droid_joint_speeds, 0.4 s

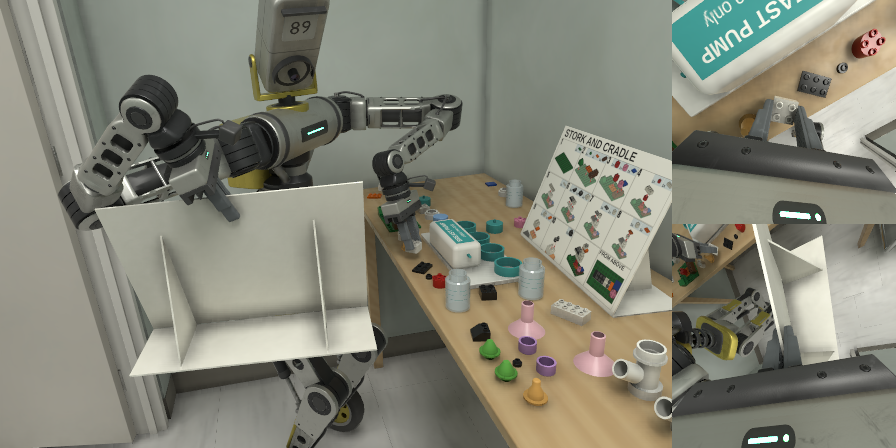R joints 108 111 -72 109 -54 116 -15, 219 -441 301, 12 45 -88, 50 -79 -34, 3. L joints 88 28 -109 131 -122 80 104, 323 68 47, 28 -2 -96, -9 -100 0, 30. Torso joints 366. Base. Camera 753 -1004 552, -48 80 -36, 87 49 -9

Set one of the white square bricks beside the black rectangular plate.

[0.00, 0.00, 0.00, 0.00, 0.00, 0.00, 0.00, 1.00, -0.02, 0.02, -0.04, -0.02, -0.05, -0.06, -0.07, 1.00, -0.001, 0.000, 0.000, 0.000]
